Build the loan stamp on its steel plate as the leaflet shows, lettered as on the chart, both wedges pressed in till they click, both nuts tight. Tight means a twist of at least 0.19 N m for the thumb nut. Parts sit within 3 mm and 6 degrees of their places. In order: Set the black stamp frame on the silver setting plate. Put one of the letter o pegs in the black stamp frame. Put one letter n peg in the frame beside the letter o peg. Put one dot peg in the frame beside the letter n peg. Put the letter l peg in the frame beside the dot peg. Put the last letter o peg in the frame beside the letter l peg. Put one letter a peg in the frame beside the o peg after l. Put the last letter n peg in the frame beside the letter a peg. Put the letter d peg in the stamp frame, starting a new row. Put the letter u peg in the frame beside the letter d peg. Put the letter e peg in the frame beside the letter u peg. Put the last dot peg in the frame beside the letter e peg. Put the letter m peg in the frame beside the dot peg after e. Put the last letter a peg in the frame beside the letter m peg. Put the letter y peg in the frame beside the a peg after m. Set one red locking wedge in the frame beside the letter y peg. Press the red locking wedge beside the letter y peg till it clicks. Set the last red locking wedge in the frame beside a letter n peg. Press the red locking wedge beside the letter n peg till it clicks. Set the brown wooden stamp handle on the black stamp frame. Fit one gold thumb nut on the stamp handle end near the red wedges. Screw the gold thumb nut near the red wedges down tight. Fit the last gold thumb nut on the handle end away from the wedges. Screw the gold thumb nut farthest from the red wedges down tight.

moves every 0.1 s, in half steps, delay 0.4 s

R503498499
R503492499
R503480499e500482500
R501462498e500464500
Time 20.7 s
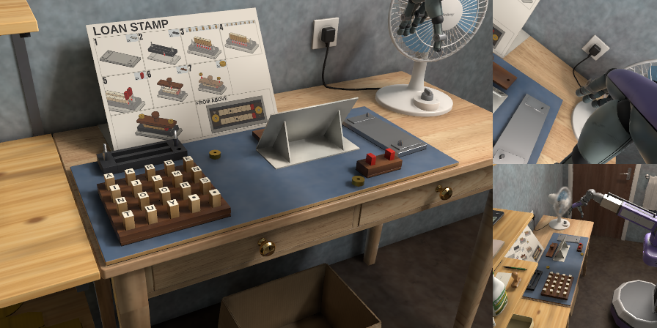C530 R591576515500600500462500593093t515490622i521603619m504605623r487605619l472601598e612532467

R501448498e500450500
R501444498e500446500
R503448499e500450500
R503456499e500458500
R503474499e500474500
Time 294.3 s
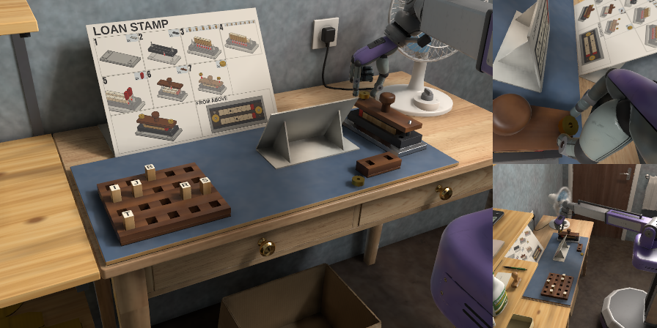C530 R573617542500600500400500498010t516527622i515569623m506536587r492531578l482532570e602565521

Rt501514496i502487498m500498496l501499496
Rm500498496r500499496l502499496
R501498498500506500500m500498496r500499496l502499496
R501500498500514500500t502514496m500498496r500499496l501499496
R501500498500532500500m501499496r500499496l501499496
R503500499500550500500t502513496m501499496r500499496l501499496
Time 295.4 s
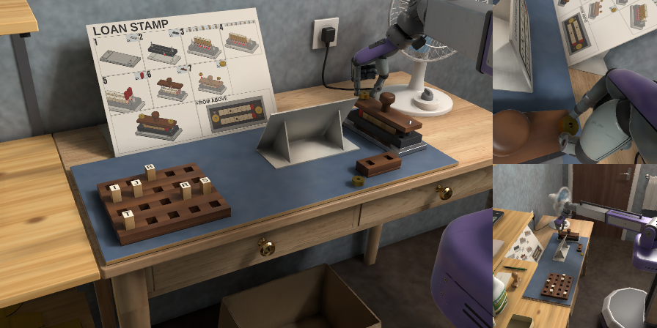C530 R573618542500600500403500524004t515529622i516564623m507533577r492529570l484530561e602565515

R501500498503614499500
R501500498503614499500
R501500498503616499500t503513496m500501498r499501498
R499500497501614498500
R501500498501616498500
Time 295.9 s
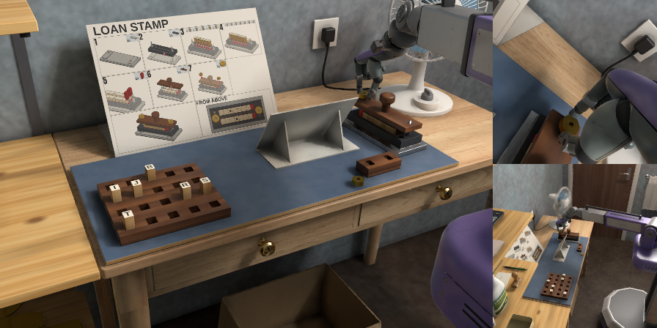C530 R573618542500600499462501592004t515530622i516565623m507532572r492528565l483531557e592564494

R501500498502616496500
R501498498500616496500
R500498500499616497500
R500500500499616497500
R500500500498616499500
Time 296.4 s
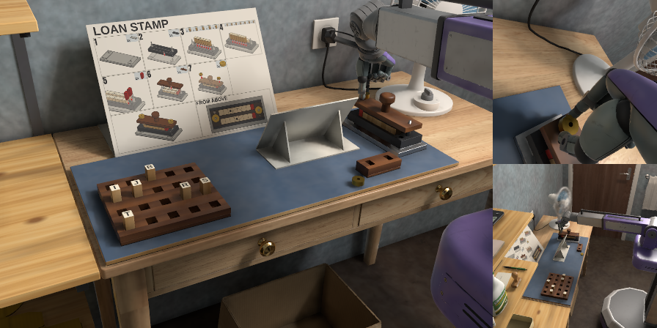C530 R574618542499600500556501583004t516530622i516565623m507533570r492529564l483531557e571564491

R498500499498616499500
R500498500496592498500
R500498500496550498500
hold
hold
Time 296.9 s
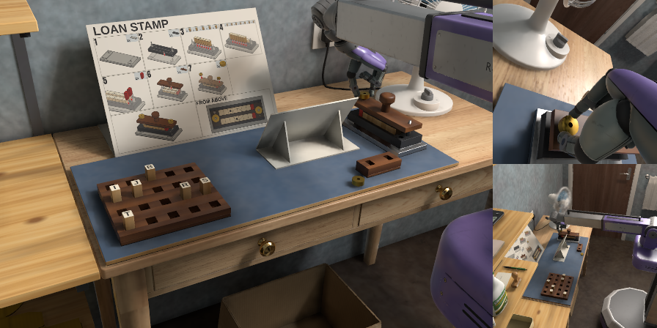C530 R573618542499600501600501499004t516529622i516565623m507533570r492529564l483531557e554565511

hold
R501498498500496500500t501506498i500494499r500500499l501500500
R501498498500486500500t499500500i500499500r500500499l499500500
R501498498500452500500t500499500i500501500r499500500l500500501
R501498498500416500500r499500500l500500501
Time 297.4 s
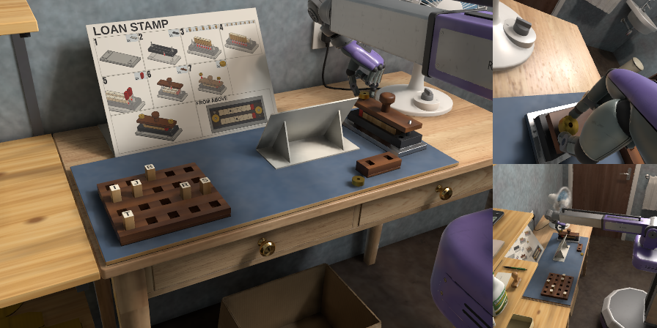C530 R573618542500600500595500468004t516529622i516565623m507533570r492529564l483531557e553565523

R501498498500394500500t500499500i500501500r500500501l501500500
R501496498500388500500t500499500i500501500r501500500
R501496498502388501500t500495500i500505500m500500501l501500501
R502496496502386501500i500507500m500502505r500501506l500500506
R502496496502386501500i500505500m500501510r499501507l500500509
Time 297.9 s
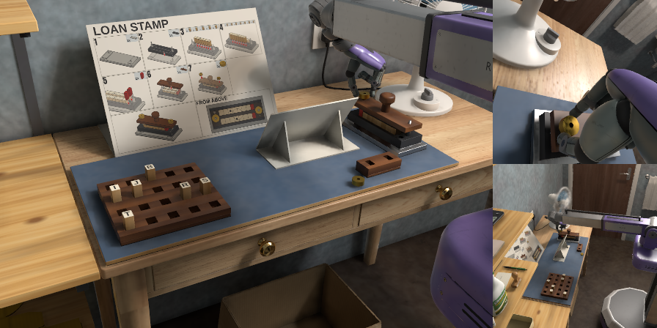C530 R573618542500600500600500506007t516528622i515567623m507533570r492529565l482531557e553565515

R502496496502386501500t499499500m499502512r499501505l500500505
R501496498501388503500r499501503l500500505
R503496499503388503500m500501503r500501503l500500505
R504496500503388503500m500501503r500501503
R504496500503388503500m500501503r500501503
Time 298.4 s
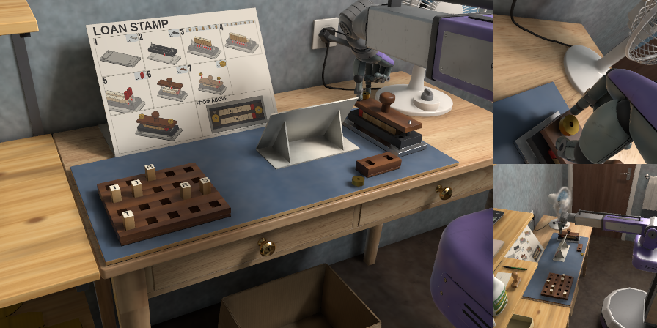C530 R573618542501600499552501586015t516523622i516573623m507534578r492530571l483531563e566564494

R504496502501388503500r500500502l500501502
R502496501501388503500m500501502l500501502
R502496501498388504500r500500501
R502496501498386504500l500501502
R502496501498386504500
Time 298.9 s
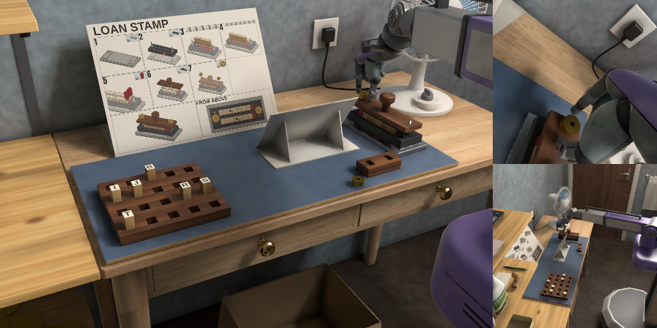C530 R573618541501600499460501592017t515523622i516573623m506536585r492531577l482531568e588564492

R500496500499394502500
R500496500499430502500
R501496498497470501500
hold
hold
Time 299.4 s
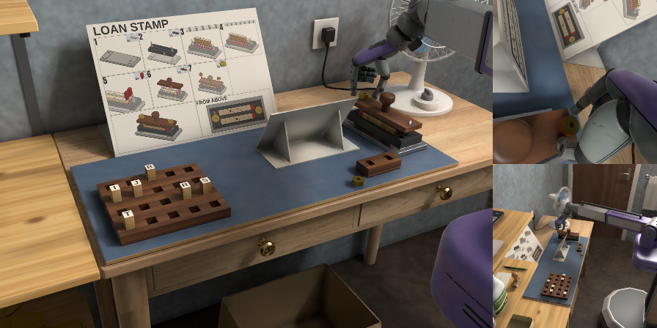C530 R573618542501600501402501520017t515523622i516573623m506537587r492531578l482532570e601565512

R503498499499500502500
hold
hold
Rt500504500i499497500
Rt500505500i499496500
